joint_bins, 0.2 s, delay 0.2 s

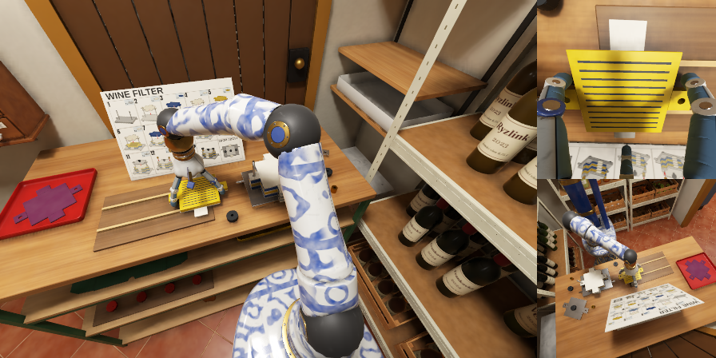R joints 4 40 48 84 -31 68 -15, 530 232 37, 3 1 -100, 46 89 2, 142, tips 0 -87 144, 75 44 144, -77 45 143. Torso joints 419. Base. Camera 16 130 592, 65 -18 -74, -27 -96 0

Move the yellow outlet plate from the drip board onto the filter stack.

128 128 128 128 128 128 128 249 128 119 125 128 128 128 133 125 128 128 128 128 128
